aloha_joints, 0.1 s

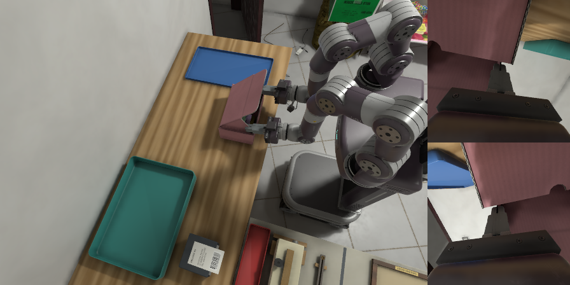R joints -27 21 72 95 29 -85 6, 470 -102 127, 98 -4 -20, 5 100 4, 2. L joints -29 13 84 85 32 -80 3, 470 95 127, 98 5 -19, -6 100 -4, 2. Torso joints 696. Base. Camera 357 572 1056, 22 -37 -90, -94 -32 -11
[-0.509, 0.219, 1.462, 1.481, 0.561, -1.394, 0.056, 0.02, -0.467, 0.365, 1.251, 1.652, 0.498, -1.481, 0.105, 0.02, 0.696, 0.000, 0.000, 0.000]

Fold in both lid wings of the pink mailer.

[-0.506, 0.217, 1.462, 1.485, 0.549, -1.392, 0.054, 0.00, -0.463, 0.362, 1.248, 1.654, 0.486, -1.477, 0.101, 0.19, 0.696, 0.000, 0.000, 0.000]
